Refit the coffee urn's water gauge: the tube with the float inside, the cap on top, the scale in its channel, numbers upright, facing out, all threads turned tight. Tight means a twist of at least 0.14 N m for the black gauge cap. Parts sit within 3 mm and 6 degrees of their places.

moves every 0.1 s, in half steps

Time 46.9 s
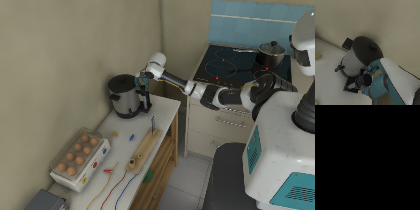C544 R470683474500600500425500566029t515525624i524569625m505569625r490543556l478542551e554659419

R498496497500616500500
R498496497501620497500
R498496497501618497500
R498496497501612497500
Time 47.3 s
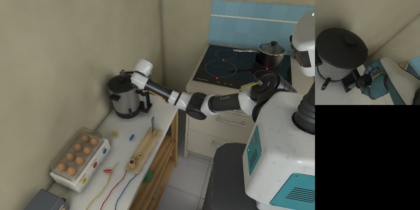C544 R469683475500600499497501600029t515525624i524569625m505569625r490543556l478542551e537659407

R501494497502604499500t502509498i499495499m500496499
R501494497502590499500t501504499i500498499m500498499
R502494496499578498500t501500500i500501500m500501500
R502494496499544498500t500498500i500503500m500502500
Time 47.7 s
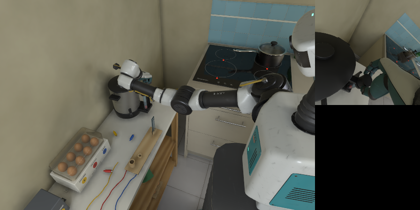C544 R469683475499600499552501585032t514523625i524570625m505570625r490543556l478542551e521646403

R503494493499494498500t501497500i500505500m500504500
R506496494502450499500t501494500i500506500m500505500r500499502l500499501
R507496496500422500500t500496500i500504500m501505500r501497503l500500503
R505496497500406500500m501502500r500498506l500499504
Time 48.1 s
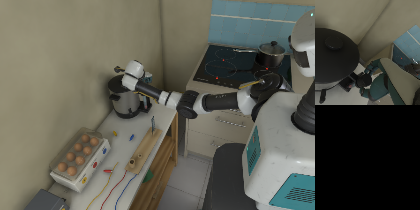C544 R470683474500600499519501598042t515519625i524575625m506576625r490540559l478541553e527653403

R503494498500396500500r500499504l501497504
R501496497500388500500r500500503l501498505
R501496497501384502500r500500502
R501494497501380502500r500500502
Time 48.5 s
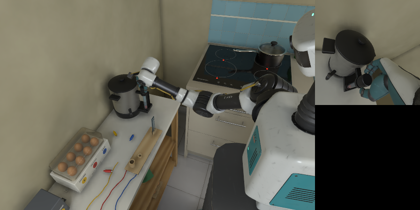C544 R470683475501600500445500583042t515518625i524575625m506575625r490540563l479539558e545661412

R502494496498386501500r500500502l500500501
R502494496498392501500r500500502l500500501
R501494497498398501500t500503500i499499500m500499500r500500502
R502494499498402501500t501512498i499495500m500495499r500501500l501500499
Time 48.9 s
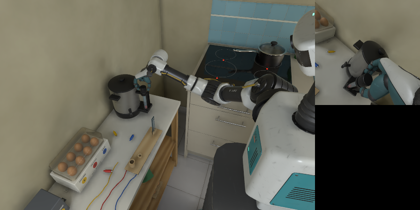C544 R470683474502600501403501524040t515520624i524575625m506575625r490540565l478539559e556655423

R500494500498408501500t500504500i499499500m500498500r500500501l501500500
R502496499498416501500t500502500i500498500m500497500
R501494497499430503500t499497500i500496500m500501500l500500501
R501494495499478503500t500498500
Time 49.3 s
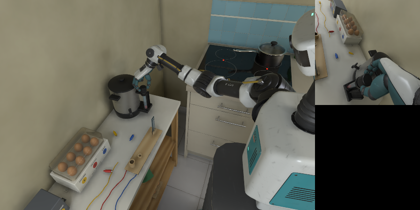C544 R470683475500600500404500472034t515523624i523571625m506573625r490540566l479539560e547645426

R503496493500532500500i500496500m500501500
R504496495500570500500t501514498i500496499m500493499r500500499l500500499
R502494496500584500500t503528492i499489497m499486496r500500497l500500497
R501496497500592500500t504535487i498484495m499483494l501500497
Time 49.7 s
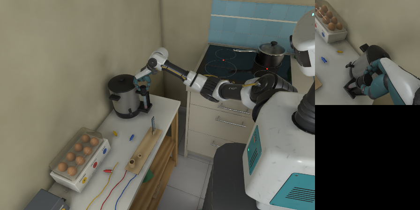C544 R470683474501600500402501518028t516528624i524569625m506571625r490540564l479539558e555652425

R498496497500598500500t502524491i498488496m500486495r500500497
R498496497501602502500t501516495i498491498m500490497r500500497l501501497
R499496498500610500500
R500496500502616499500r500500497l500500498
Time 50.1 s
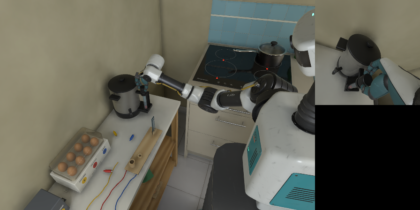C544 R469683474500600499438501579028t516527624i524569625m506571625r490540561l479540555e552660416

R500496500502620499500t501517495r500500497l500500498
R500496500502618499500t500516495m500492497l500500498
R502496499502612499500t500515496i499493498r500501498l500501498
R503494501501604497500t500514496
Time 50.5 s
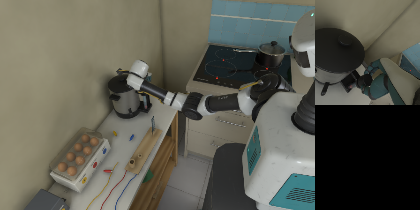C544 R469683474499600499513501599028t515527624i524569625m506571625r490540558l479540552e532657405

R504494500501592497500t500507498i500497499m500496499
R506494499502578499500t501500500i500501500m500500501r500499501l500499501
R505494497502546499500t500498500i500503500m500502500
R507494496500498500500t500497500i499505500m500504500
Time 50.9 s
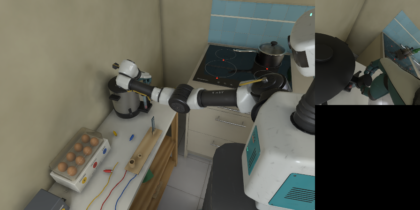C544 R469683475500600500553500585033t515524624i524571625m506572625r491540558l478540553e519643403

R507496496500454500500t500497500m500505500
R507498496500424500500t500496500m500503500
R502498496500408500500i500501500m500499500r500500502l501500502
R501496497501396502500m500499500l500500504
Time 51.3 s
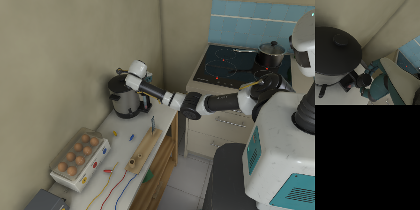C544 R470683474501600500503500600039t515520624i523574625m506575625r491539560l479540554e530656404

R501496497499388503500t500498500i501501500r500501504
R502496496498382501500r500501504l500500504
R503494498500380500500m501500500l501499502
R501494497501386502500l500500502
